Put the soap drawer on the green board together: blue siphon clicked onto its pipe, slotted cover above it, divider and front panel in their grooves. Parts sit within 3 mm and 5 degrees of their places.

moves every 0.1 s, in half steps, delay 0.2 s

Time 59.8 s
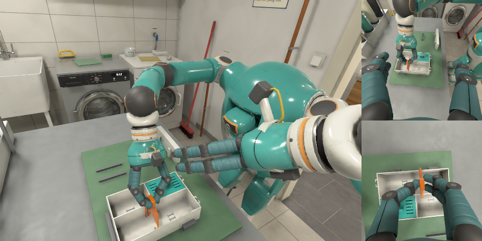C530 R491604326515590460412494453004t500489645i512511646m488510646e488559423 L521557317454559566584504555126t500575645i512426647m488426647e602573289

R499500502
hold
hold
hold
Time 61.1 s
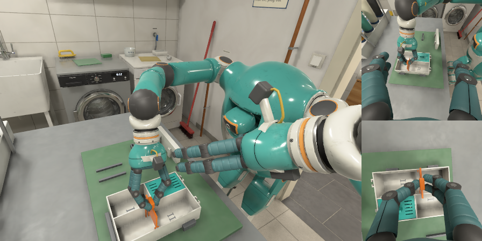C530 R491607326512591461412492454004t500489645i512511646m488510646e488559423 L521557317454559566583504555126t500575645i512426647m488426647e602573289

hold
R500500500
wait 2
R500514500
R500530500
R502538501
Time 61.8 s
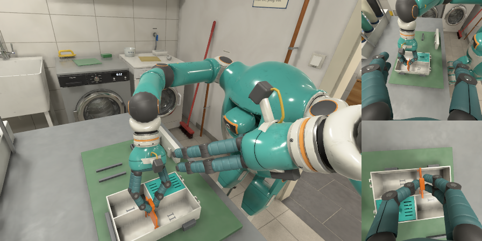C530 R491608326512591461412492454004t500489645i512511646m488510646e488561423 L521557317454559566584504555126t500575645i512426647m488426647e602573289

R502536501
R500528500
R500518500
R500508500
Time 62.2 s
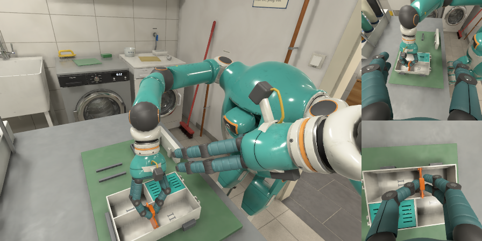C530 R491616326512591461412492454004t500489645i512511646m488510646e487565424 L521557317454559566583504555126t500575645i512426647m488426647e602573289

R500502500
Rt500516493m500487494
hold
Rt500512495i500490496m500490496
Rt500504498i500497499m500497499
Rt500499500i500501500m500501500
R500500500t500498500i500502500m500502500
Rt500497500i500503500m500503500
Rt500496500i500504500m500504500
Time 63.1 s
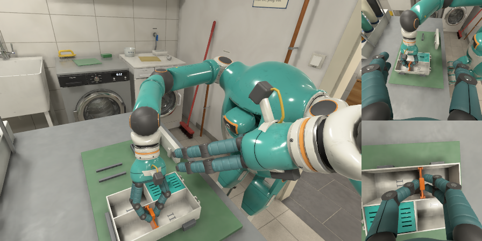C530 R491618326512591461412492454008t500487645i512512647m488512647e487565424 L521557317454559566583504555126t500575645i512426647m488426647e602573289

R500496500t500487500i500512500m500512500
R499482506t500483500i500517500m500517500
R500468518
R504460551502500501500i500509500e470468543
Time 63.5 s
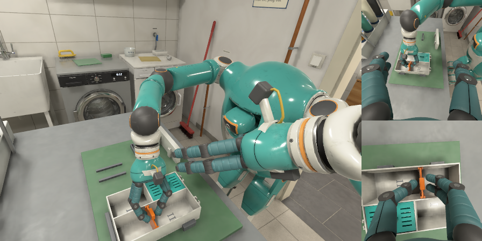C530 R491616327512591461412492454028t500476645i512522647m488521647e487564424 L521557317454559566584504555126t500575645i512426647m488426647e602573289

R505462582504500502500
R505472600505500503500
R507484605508498502500
R508492608508498502500
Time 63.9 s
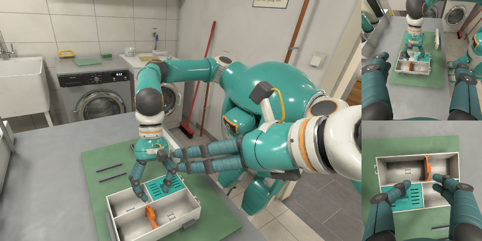C530 R492608342510592463412491454045t500468645i512530647m488530647e479558438 L521557317454559566584504555126t500575645i512426647m488426647e602573289

R508494608506500501500
R507494610506500501500
R507494610508498502500
R508496608508498502500
